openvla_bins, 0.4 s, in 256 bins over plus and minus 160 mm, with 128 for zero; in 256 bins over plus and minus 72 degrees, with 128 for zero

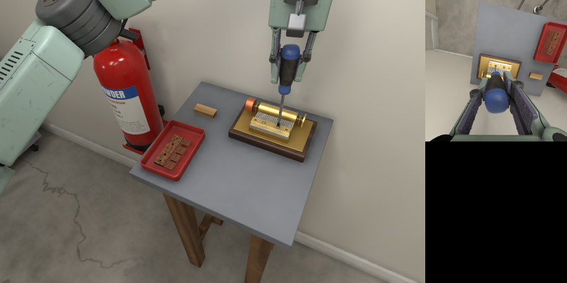R 138 -132 517, 6 62 78, -96 -17 21, 28. Base. Camera 547, -5 -62 -78

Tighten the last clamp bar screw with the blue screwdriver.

128 123 123 130 153 161 0 128 128 128
